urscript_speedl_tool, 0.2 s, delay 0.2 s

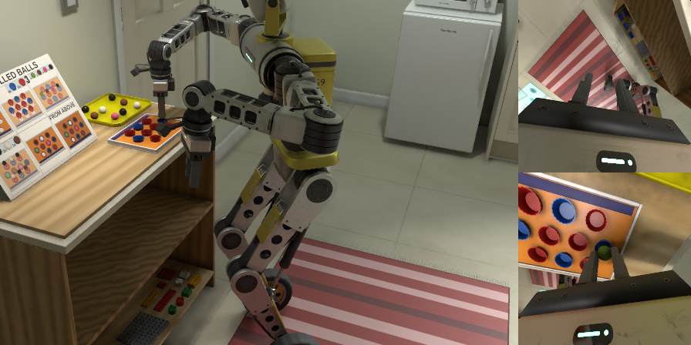R -299 786 1862, -1 100 0, -11 0 99, 24. L -136 698 1252, -10 99 -3, -29 0 96, 42. Base. Camera 851, 2 48 88, 100 -4 0

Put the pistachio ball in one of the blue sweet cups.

speedl(in_tool([0.001, 0.000, 0.023, 0.00, 0.00, 0.00]), a=5) # right
rq_move(205) # right
speedl(in_tool([0.000, 0.000, 0.000, 0.00, 0.00, 0.00]), a=5) # left
rq_move(157) # left
set_base([0.000, 0.000, 0.00])
